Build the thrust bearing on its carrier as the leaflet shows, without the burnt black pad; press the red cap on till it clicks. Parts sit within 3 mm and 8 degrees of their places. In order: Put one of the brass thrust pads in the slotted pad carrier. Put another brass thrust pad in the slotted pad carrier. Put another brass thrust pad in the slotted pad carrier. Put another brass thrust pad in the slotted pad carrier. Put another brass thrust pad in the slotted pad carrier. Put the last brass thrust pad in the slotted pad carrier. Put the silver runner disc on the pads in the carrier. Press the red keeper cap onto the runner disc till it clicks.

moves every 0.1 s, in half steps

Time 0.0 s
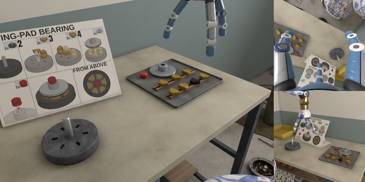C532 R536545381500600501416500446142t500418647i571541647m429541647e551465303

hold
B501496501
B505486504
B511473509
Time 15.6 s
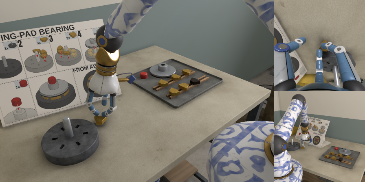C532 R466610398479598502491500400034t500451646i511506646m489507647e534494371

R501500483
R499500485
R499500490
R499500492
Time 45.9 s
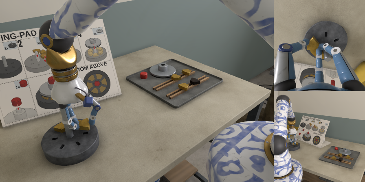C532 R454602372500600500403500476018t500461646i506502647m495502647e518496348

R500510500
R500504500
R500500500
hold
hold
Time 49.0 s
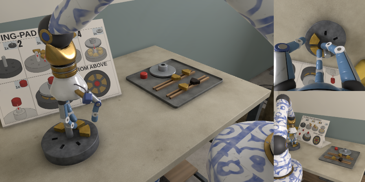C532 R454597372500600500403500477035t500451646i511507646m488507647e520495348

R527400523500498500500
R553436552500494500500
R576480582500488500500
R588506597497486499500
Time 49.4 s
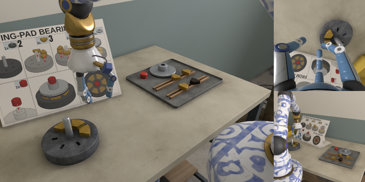C532 R467586385499600500404499471035t500451646i511507646m488507647e530485351

R588510597499484498500
R588512597500484500500
R589512597500484500500
R589512597499484498500
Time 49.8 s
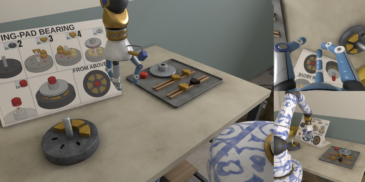C532 R486588406499600499408499460035t500451646i511507646m488507647e539483361

R587510595501484497500e530504538
R588512597502484499500e530506540
R589512597500484500500e534510545
R589512597500484500500
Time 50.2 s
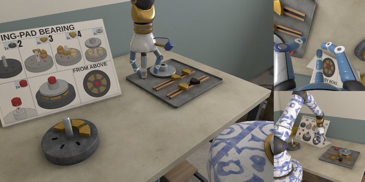C532 R505591427500600499414499449035t500451646i511507646m488507647e546485371

R587512595502484499500
R587512595502484499500
R587514595500484500500
R584526592500486500500
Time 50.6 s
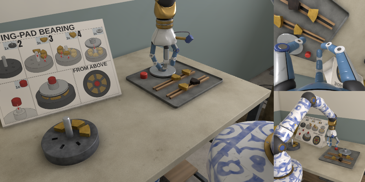C532 R524594447500600499421499439035t500451646i511507646m488507647e555490382

R574540583503490501500
R549546553503494501500
R523544526
R507530508
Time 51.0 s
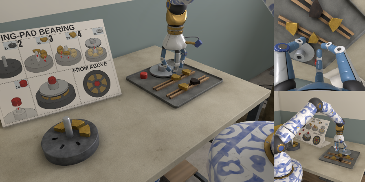C532 R533603457499600499423499436035t500451646i511507646m488507647e559499391

R501516502
R500506500
hold
hold
hold
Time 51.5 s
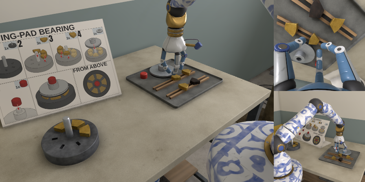C532 R534605457500600500423500436035t500451646i511507646m488507647e559500392

R500510500
R500520500500502500500
R498528501
R498530501
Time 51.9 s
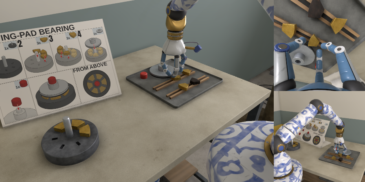C532 R533608457500600500423500437035t500451646i511507646m488507647e559502393

R500526500
R502516499
hold
hold
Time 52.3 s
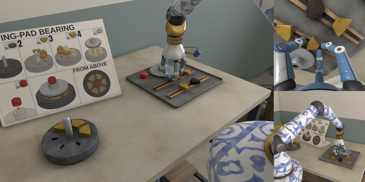C532 R534612457500600500423500437035t500451646i511507646m488507647e558504395

R500500500
hold
Rt500503500i498499500m503498500
Rt500505500i496498500m504497500
Rt500505500m505497500
Rt500505500i496497500m505497500
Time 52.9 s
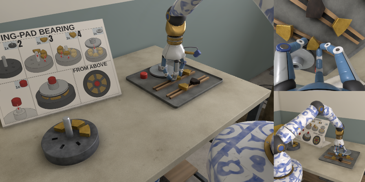C532 R534612457500600500423500437026t500456647i508505647m492504647e558504395

Rt500505500i496497500m505497500
Rt500505500i496497500
Rt500501500i497499499m502499499
Rt500506499i492496495m509495494
Rt500512497i485492489m516491489
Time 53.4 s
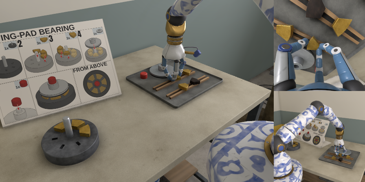C532 R534612457500600500423500437021t500459647i506503647m494503647e558504395

Rt500516496i481490486m521489485
hold
R500498500t500516496i481490487
R500492500
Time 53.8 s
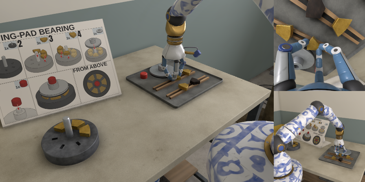C532 R534612457500600500423500437018t500460646i506502646m495502647e558504395

R500484500
R499468498
R496450495500502500500
R483428480500508500500
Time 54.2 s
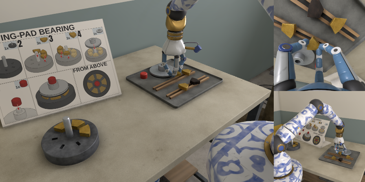C532 R533606457499600500422500437018t500460646i506502646m495502647e559500392

R466416461499516498500
R446434434499530498500
R429460414500542500500
R420480407500546500500
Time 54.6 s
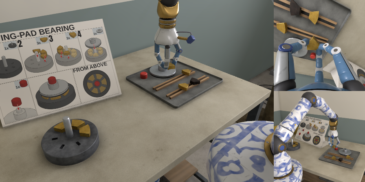C532 R522593444500600501411500455018t500460646i506502646m495502647e554489381

R419488405497548499500e452474440
R419490405497548499500
R419488405500548500500
R421490404500548500500
